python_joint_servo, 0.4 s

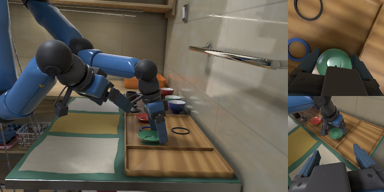R joints 45 8 120 63 -113 -59, 454 -333 975, 54 61 -57, 75 -66 0, 94. L joints -41 51 38 -12 -80 52, 608 -182 834, 26 5 -96, 18 -98 0, 92. Torso joints 626. Base. Camera 484 -1059 1159, 7 97 -22, 100 -6 6
right.servo_j([0.789, 0.137, 2.099, 1.099, -1.979, -1.028])
right.gripper.move(0.094)
left.servo_j([-0.714, 0.889, 0.671, -0.212, -1.392, 0.915])
left.gripper.move(0.092)
torso.move(0.626)
base.move(0.000, 0.000, 0.000)

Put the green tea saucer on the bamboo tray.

left.servo_j([-0.714, 0.887, 0.663, -0.212, -1.382, 0.917])
left.gripper.move(0.086)
